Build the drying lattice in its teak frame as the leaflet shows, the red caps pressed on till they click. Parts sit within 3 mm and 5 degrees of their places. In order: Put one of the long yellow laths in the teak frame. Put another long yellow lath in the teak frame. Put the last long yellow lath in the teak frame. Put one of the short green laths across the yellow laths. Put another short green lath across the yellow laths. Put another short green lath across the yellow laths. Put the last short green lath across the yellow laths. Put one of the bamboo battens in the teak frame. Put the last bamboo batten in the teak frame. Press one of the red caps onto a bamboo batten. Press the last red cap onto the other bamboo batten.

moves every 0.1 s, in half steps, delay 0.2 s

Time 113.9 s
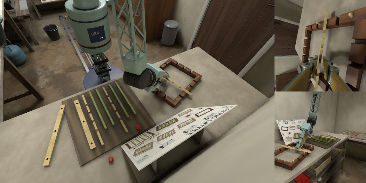C553 R549661396553562558457579455020e484498384

hold
hold
R500500500500500500480
hold
hold
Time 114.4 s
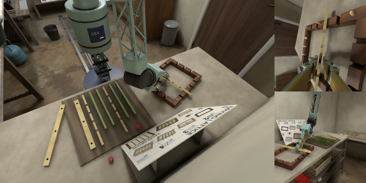C553 R550661396554562557457579455020e484498384

hold
R500498500
R500482500
R500464500
R500440500498498501500
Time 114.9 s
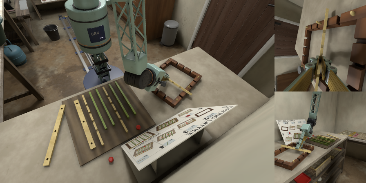C553 R550661396554562557457579455009e485498384

R500430500498496501500
R505440497493486499500
R511462494486474499500
R516486492482468500500
R514496493479468500500
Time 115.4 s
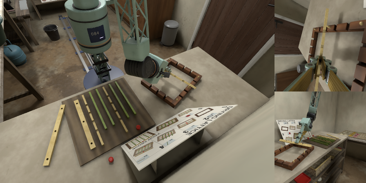C553 R550647396551564557460576449009e483486390

R514500493478468501500
R514502493477468499500
R514502493476468501500
R516502492476468501500
R517500493476468501500
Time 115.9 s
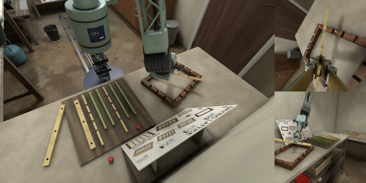C553 R554646394535574557479565427009e490482396

R516500492477468499500
R514500493477466499500
R514500493475468500500
R515500494476468501500
R515500494476468501500
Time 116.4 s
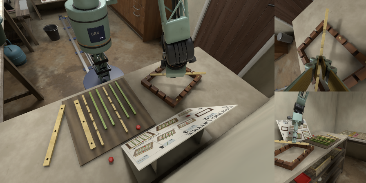C553 R558646391520585549503550413009e498479404

R514500493476468501500
R514500493475468500500
R514500493475468500500
R516500492475468500500
R516500492476468501500
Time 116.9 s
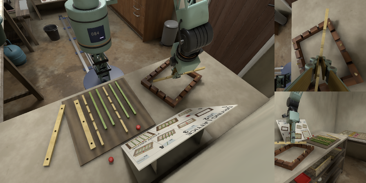C553 R561646390509593535529531410009e505475413

R514500493476468501500
R514500493475468500500
R515500494475468500500
R514498493475468500500
R514502493476468501500
